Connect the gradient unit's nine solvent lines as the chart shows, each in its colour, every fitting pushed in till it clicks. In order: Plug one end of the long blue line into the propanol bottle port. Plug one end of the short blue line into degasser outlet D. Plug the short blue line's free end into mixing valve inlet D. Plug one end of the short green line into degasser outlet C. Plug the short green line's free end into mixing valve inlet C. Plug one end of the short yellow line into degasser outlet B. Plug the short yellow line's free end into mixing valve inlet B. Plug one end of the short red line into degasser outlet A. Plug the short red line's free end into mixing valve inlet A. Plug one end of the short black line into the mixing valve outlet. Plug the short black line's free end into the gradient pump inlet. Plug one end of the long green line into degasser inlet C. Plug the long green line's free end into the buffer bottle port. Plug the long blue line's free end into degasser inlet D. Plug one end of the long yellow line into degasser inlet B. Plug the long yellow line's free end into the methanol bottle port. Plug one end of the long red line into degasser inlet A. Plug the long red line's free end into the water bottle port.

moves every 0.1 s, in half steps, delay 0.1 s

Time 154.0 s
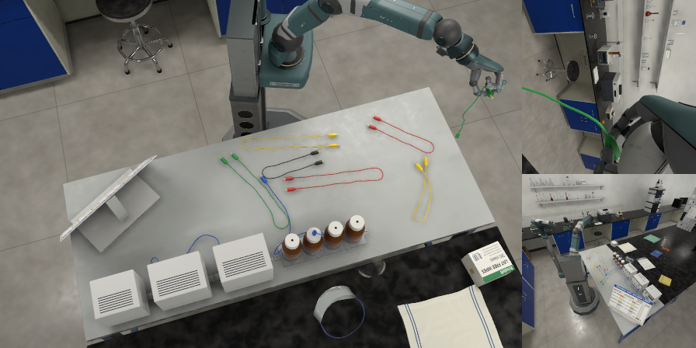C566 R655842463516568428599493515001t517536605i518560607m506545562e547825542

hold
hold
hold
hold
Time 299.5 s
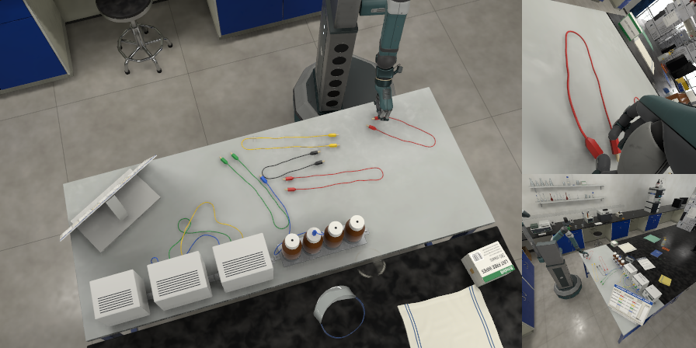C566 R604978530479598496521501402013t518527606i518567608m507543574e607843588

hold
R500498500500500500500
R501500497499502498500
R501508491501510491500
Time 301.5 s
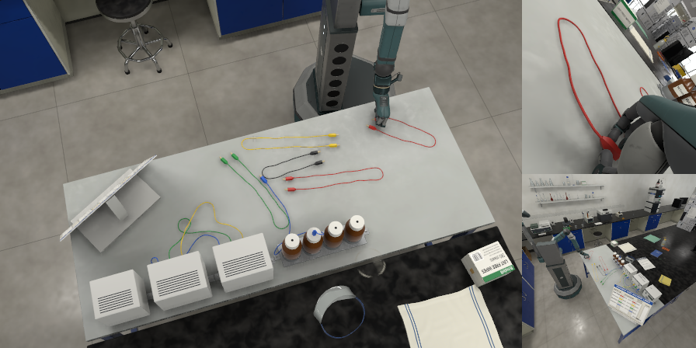C566 R604986527481598496518500402004t518533606i518560606m507543571e607850583

R501504504491462532500i500497500m500500497
R501504504489462530500m500500497
R501504504487464531500m500500497
R501504502485466532500
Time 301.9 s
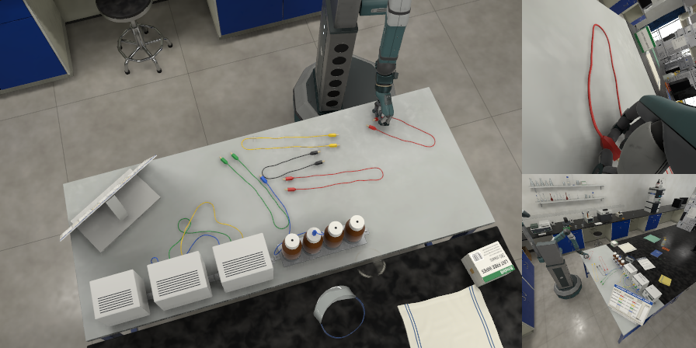C566 R603985527464591482543499410004t518533605i518560607m507543567e608851582

R501506504483468533500m500501498
R501506504479470534500
R501506504478472532500t500501500
R499506503485484521500i500499500m500499500
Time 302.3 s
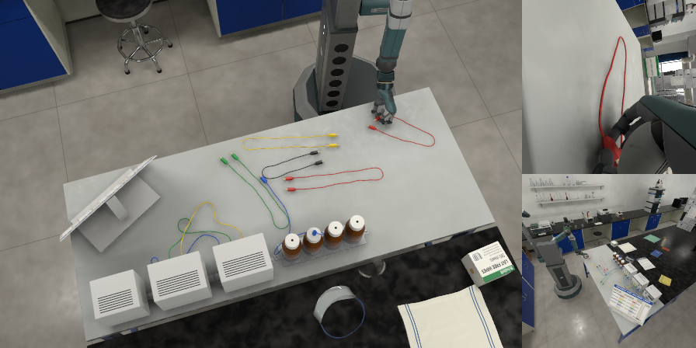C566 R603985526451577460562499421004t518534605i518560607m507544565e610855579

Rt500498500i500501500m500499501
R498504501499498503500t500496502i499504500
Rt500496501
Rt500498500
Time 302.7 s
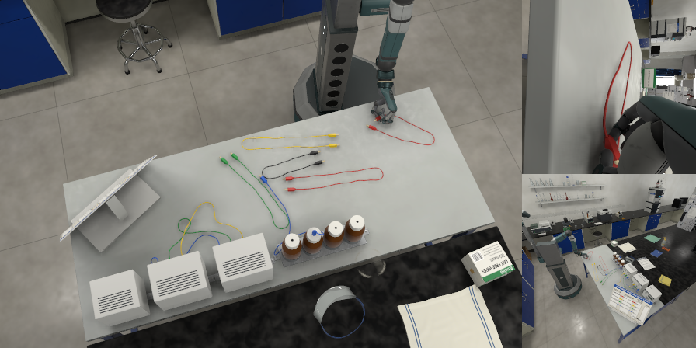C566 R603985526448572454566499425005t517532605i518561606m507543565e610856578

Rt500503501i500497501m499500509
hold
hold
Rt501499500i500501500
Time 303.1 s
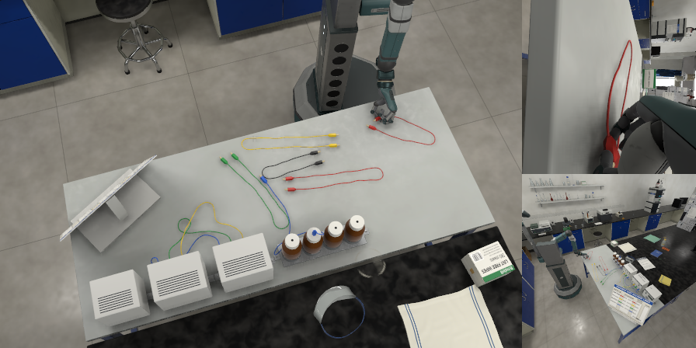C566 R603985526448572454566499425004t517533606i518561607m506543573e610856578

Rt501501499i500498499m500500498
Rm500500497
R499504503t501502499m500500497
Ri500497500m500500497
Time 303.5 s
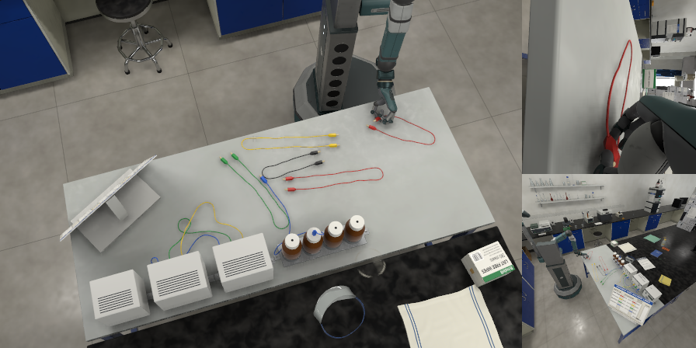C566 R603985526448572454566499425004t517533606i518561607m506543572e610856578

Rm500500497
hold
Rt501503500m500500497
Rt501505499i501495499
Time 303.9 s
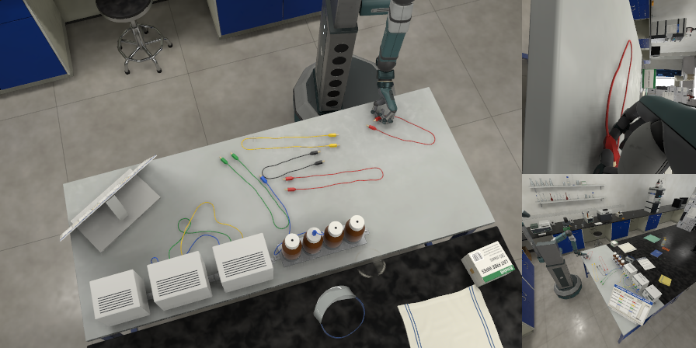C566 R603985526448572454566499425004t517533605i518560607m506543569e610856578

R498494501t502511495i502490495m500501498
R498484501t503517491i503484491m500501498
R500470500t503517490
R500458500t502513493i502488494m500500497
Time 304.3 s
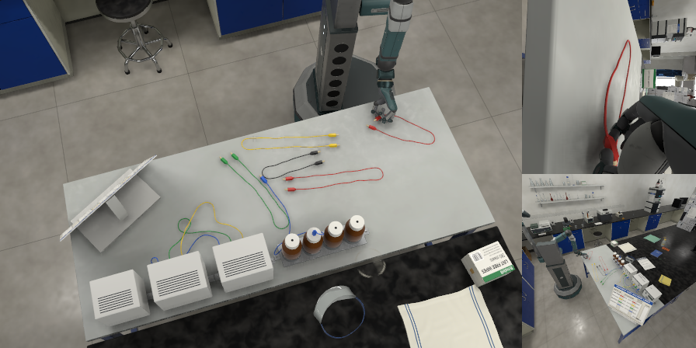C566 R603983526448572454566500425002t518535606i519559606m506544566e610855579

R497442497502496506500t501509495i500492496
R493428494502494510500t500507497i499493497m500501498
R488414492502492514500
R485402489502492516500t501508496
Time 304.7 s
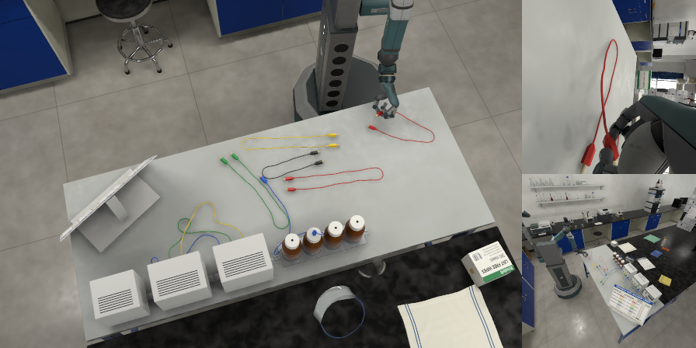C566 R603972525446570453568503426002t518535606i519559607m506544563e610845586

R481394486502492516500t501509495i501492496
R479394485502492516500t501508495i501493496
R478394483503492518500t501508496
R477394481505490517500
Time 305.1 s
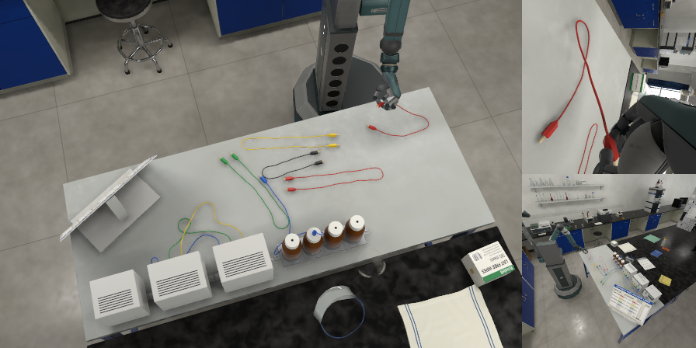C566 R599951523442564451571512431002t518535606i518559607m506545563e609830602

R477394481505492517500t501509495i501492496
R477394481502492516500t501508496
R475396482502492516500i501493497
R475396482502492516500t501510495i502491496
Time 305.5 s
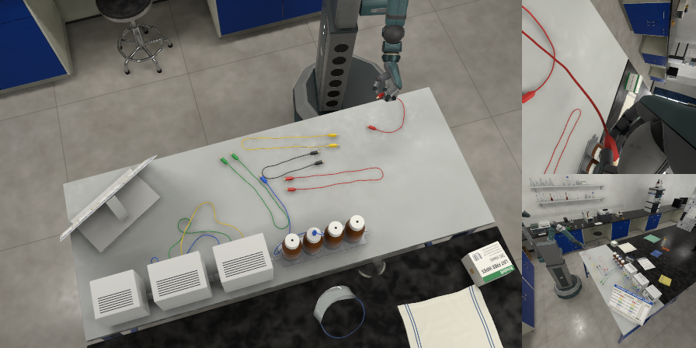C566 R594925518437557448574523437002t518535606i518559607m506545563e609819622

R475396482505492517500t501508496i501493497
R475394480505492517500
R475394480504492516500t501509495i501492496
R475396480502492516500t501511494i502490495
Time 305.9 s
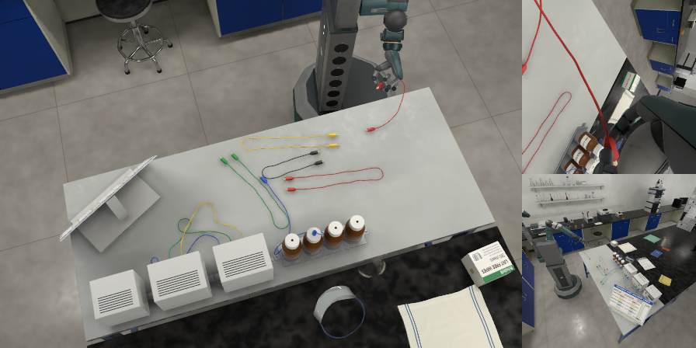C566 R590906515434552445574533442002t518535606i518559607m506545563e609817631

R473396481502490516500t501513493i502488494
R474396483505490517500t502515491i503487492
R473394481504492516500t502517490i503485491
R473396481504492516500t503519488i504483489
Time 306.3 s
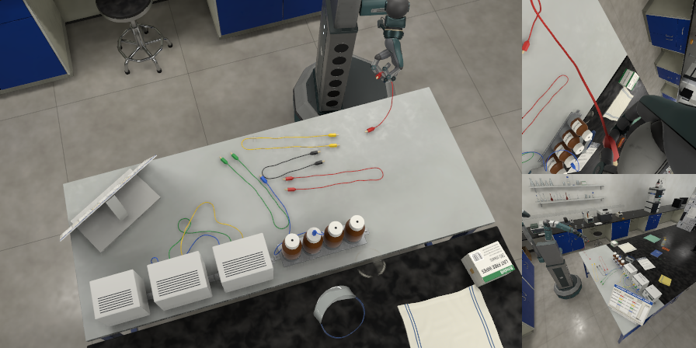C566 R584881510432545442573545449002t518535606i518559607m506545563e610815637

R473396481504490516500t502518489
R475396480504490516500t502520488i504482489
R473396481504490516500
R473398481504492516500
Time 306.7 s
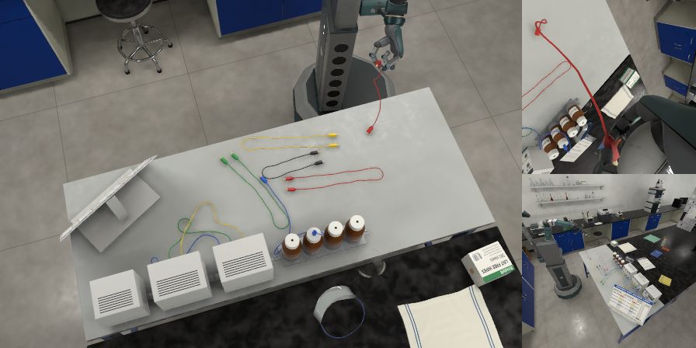C566 R580861507432540439571553454002t518535605i518559607m506545563e609815636

R473406481502492514500
R476420484503492512500
R486452491501496508500
Rt502518489i504483489
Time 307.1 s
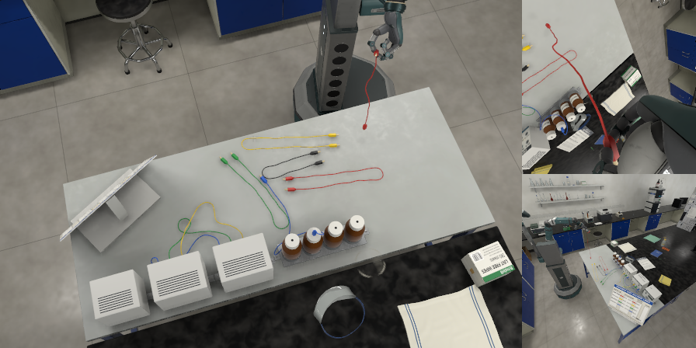C566 R575842503432534436568561460001t518536606i518559607m506545563e608816632

R498498501t501516491i503484491
Rt501512494i503488494m500500499
Rt500508496i501491496
hold
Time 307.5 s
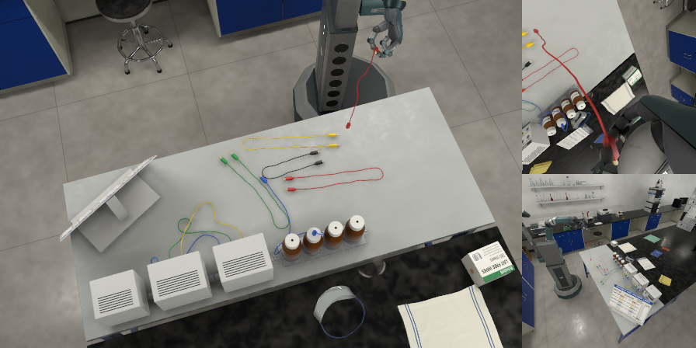C566 R574840502432533435568562461001t518536606i521559607m506545562e608817631

Ri499491495 B496500504
B487500513
B475499526
R496500500 B463499538
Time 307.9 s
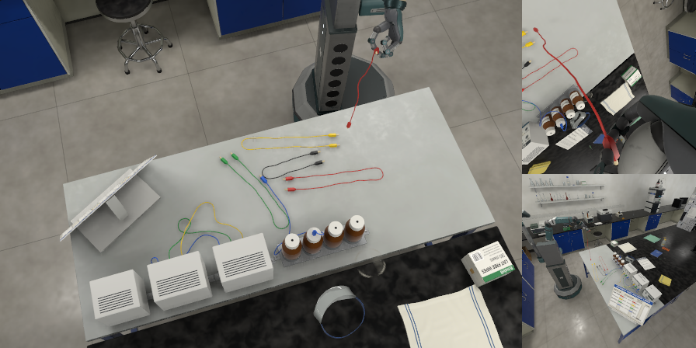C566 R575840502433533434568562462002t517535606i519559607m506545562e603816631

B452498548
B443497557
B437496564
R500500498 B434496566
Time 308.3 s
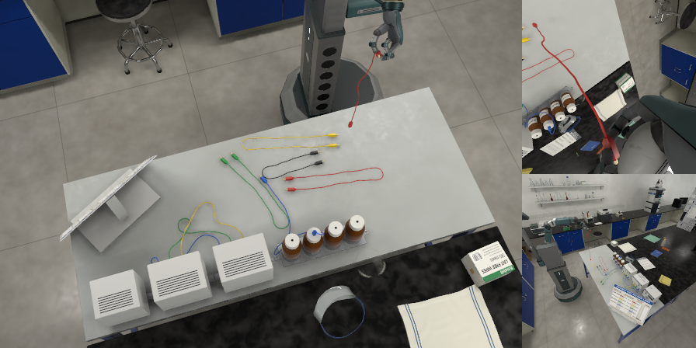C566 R577839498444533424573562473002t517535606i520559607m506545562e584816630

B432496567
R504502499 B433496567
B436496565
R502500500 B442497559
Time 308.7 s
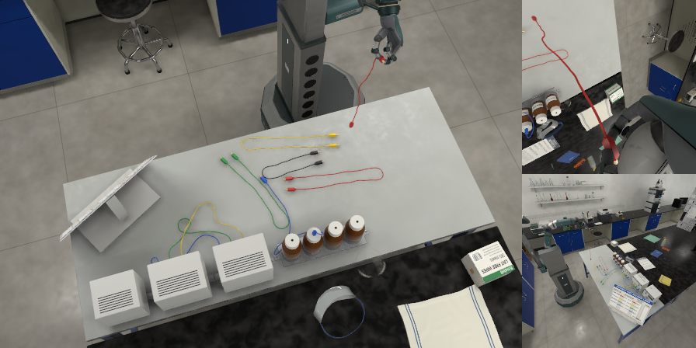C566 R579840493458533416577562486002t517535606i520559607m506545562e567816625

B449497550
R502500500 B459498541
B470499529
B482499516
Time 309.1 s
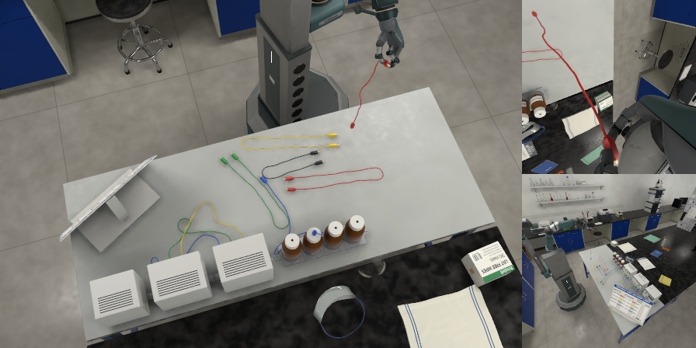C566 R582840489471534410578562498002t517535606i520559607m506545562e549816619

R502500502t503509496m500500501 B492499506
B494499501
B487500500
R498500498 B476499500
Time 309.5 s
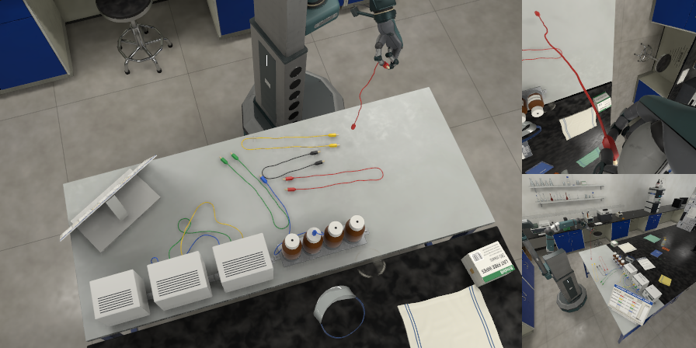C566 R581840488473533410578562500002t518535606i520559607m506545562e545816616

B467500500
B459500498
B452500497
B446500499
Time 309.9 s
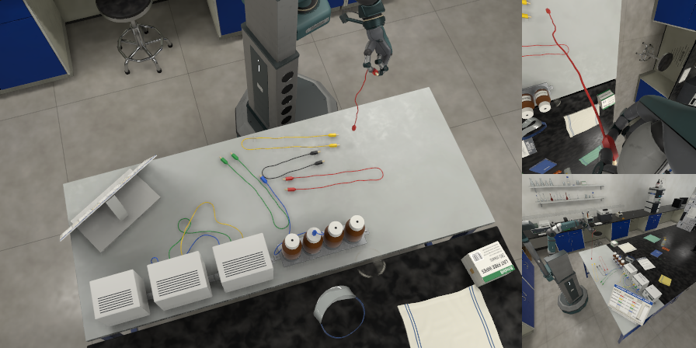C566 R571840481474533409578562500002t518535606i520558607m506545563e535816609

B440500499
B435500500
B431500500
B428500500
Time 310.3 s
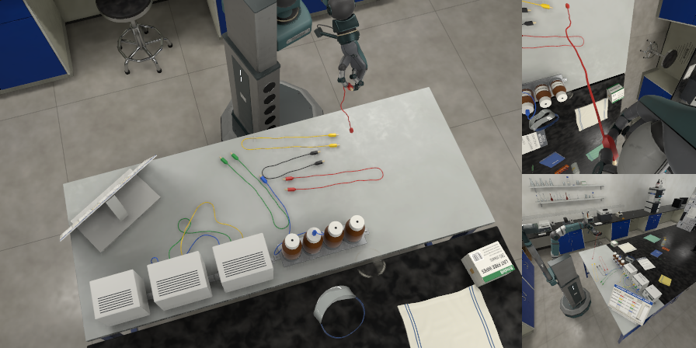C566 R551840468474533409578562500002t518535606i520558607m506545563e514816596

B427500500
B427500500
B427500500
B429500500
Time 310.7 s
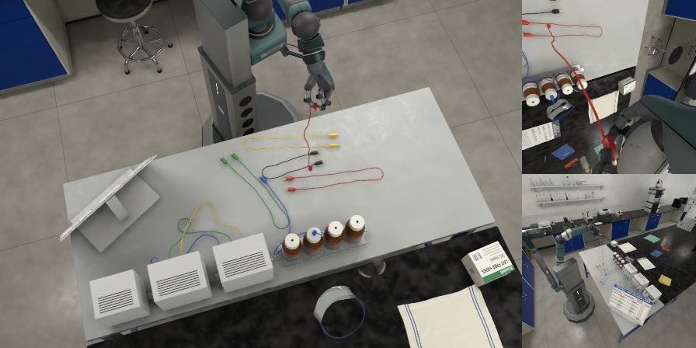C566 R522840450474533409578562500002t518535606i520558607m506545563e482816575

B432500501
B437500501
B442500501
B448500500
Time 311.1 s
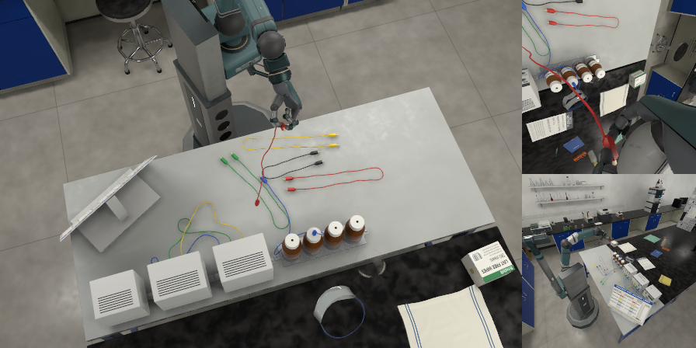C566 R502840436474533409578562500002t518535606i520558607m506545563e465816564

B454500500
B462500500
B471500500
B480500500
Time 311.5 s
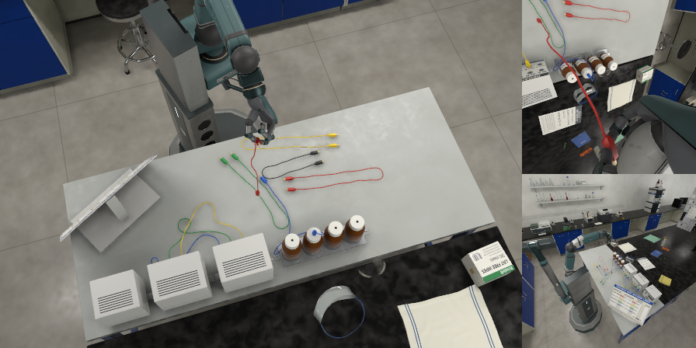C566 R484840424474533409578562500002t518535606i520558607m506545563e446816552

B489500500
hold
hold
hold
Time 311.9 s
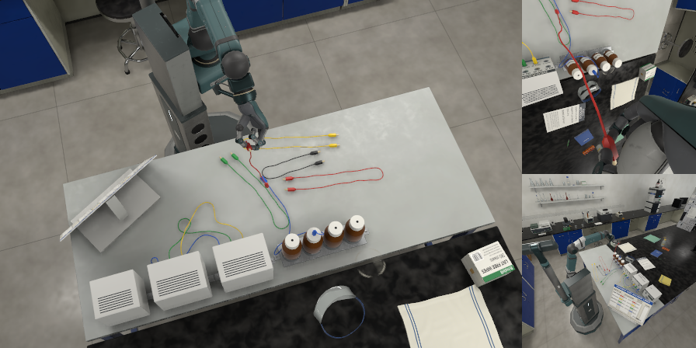C566 R480840422474533410578562500002t518535606i520558607m506545563e444816550

hold
hold
B500500500
hold
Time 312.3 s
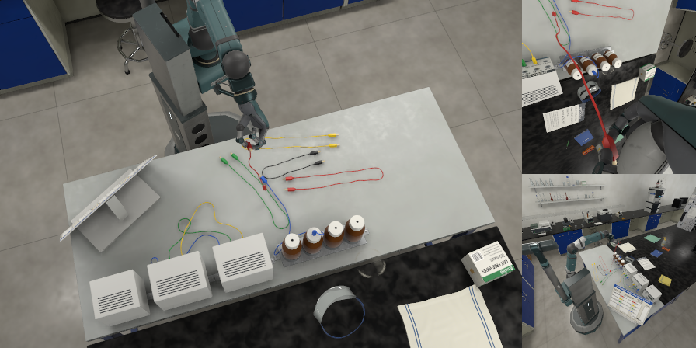C566 R480840422474533409578562500002t518535606i520558607m506545563e444816550

hold
R502504516506498503500
R505508533510498503500
R506508543512496504500
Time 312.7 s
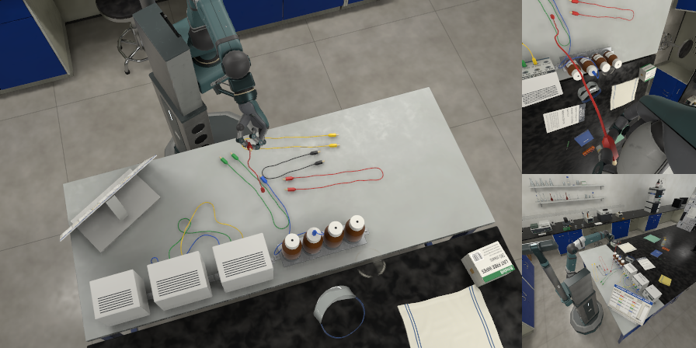C566 R481840424474535410578563502002t518535606i520558607m506545563e444816552

R505510547514496504500
R507514560519494507500t501510495
R509520578525492510500t501513494i501488494
R512522595528490512500t502515492i502487492
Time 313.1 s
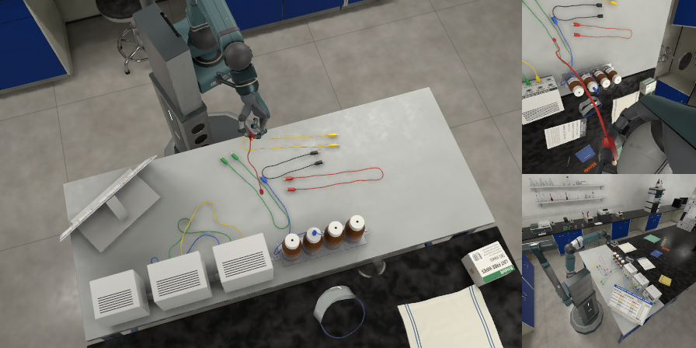C566 R482843434475542413575565510002t518535606i520558607m506545563e443815556

R513524603530488513500t502516491i502485491
R514526607532488515500t503518489i504483489
R514528607534486517500t502520488i504482488
R515528605534486517500t502520488
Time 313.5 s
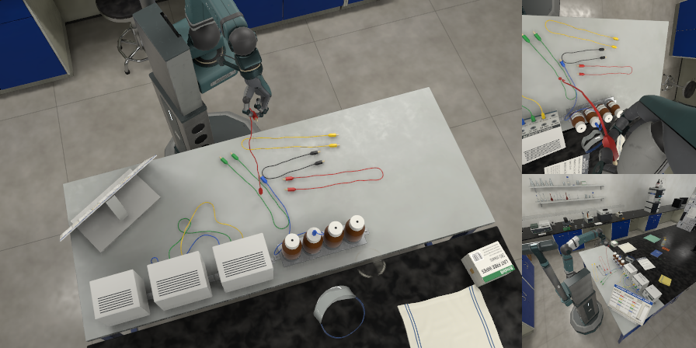C566 R484848454477557421568568529002t518535606i519558607m506545563e440814563

R516530597532486517500
R516542571532490519500
R513550532530494519500
R508554473520502513500
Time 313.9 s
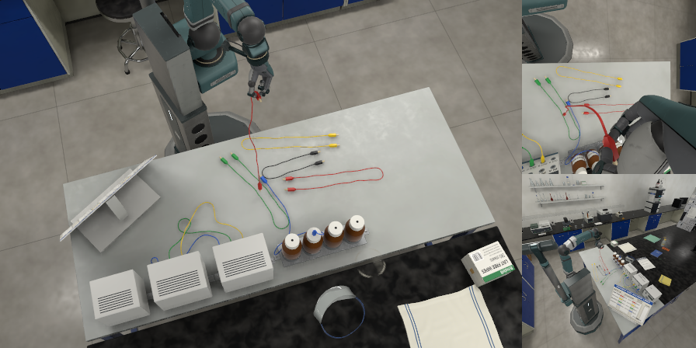C566 R486856474477570433555567550001t518536606i518558607m506545563e439814567

R503552424509510505500t502518490i504483489
R497550400502514500500t501514493i503486492m500500499
R495552398500514500500t501513494i503487493
R494558402500512500500t501515492i503486491
